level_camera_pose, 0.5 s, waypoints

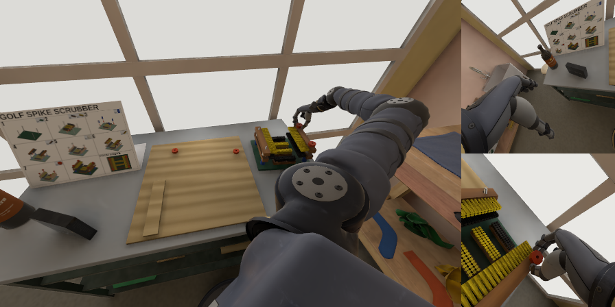R 364 469 694, 0 100 0, -47 0 88, 28, tips 14 25 124, 24 68 126, 6 69 126, -10 40 66, -22 39 60. L -463 141 -108, 0 100 0, 79 0 -61, 96, tips 15 12 123, 21 -106 124, 4 -106 125, -13 -107 122, -28 -104 102. Base. Head -52 44. Camera 603, 0 70 71, 100 0 0
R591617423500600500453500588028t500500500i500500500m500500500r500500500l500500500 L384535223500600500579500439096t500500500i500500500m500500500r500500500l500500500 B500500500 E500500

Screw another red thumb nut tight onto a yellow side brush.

R591617423500600500510500600009t503525492i498485495m500486495r500500495l502501495
